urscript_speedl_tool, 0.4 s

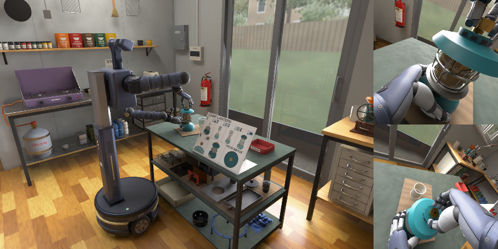R -7 543 1922, 0 100 1, 100 0 -8, 36, tips 15 21 125, 21 72 125, 4 72 125, -12 73 122, -28 74 109. L -17 716 1924, 77 57 -28, -34 0 -94, 96, tips 16 19 120, 21 -112 121, 4 -114 122, -13 -111 119, -28 -103 103. Base. Camera 1503, 0 35 94, 100 1 0

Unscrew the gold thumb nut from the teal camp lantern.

speedl(in_tool([-0.003, -0.002, -0.002, 0.01, -0.01, 1.79]), a=5) # right
rq_move(187) # right
set_thumb([-0.001, 0.016, 0.000]) # right
set_index([0.000, -0.009, 0.000]) # right
set_middle([0.000, -0.011, 0.000]) # right
set_ring([0.000, -0.014, 0.000]) # right
set_little([0.000, -0.012, 0.000]) # right
speedl(in_tool([0.000, 0.000, 0.000, 0.00, 0.00, 0.00]), a=5) # left
rq_move(0) # left
set_thumb([0.000, 0.000, 0.000]) # left
set_index([0.000, 0.000, 0.000]) # left
set_middle([0.000, 0.000, 0.000]) # left
set_ring([0.000, 0.000, 0.000]) # left
set_little([0.000, 0.000, 0.000]) # left
set_base([0.000, 0.000, 0.000])
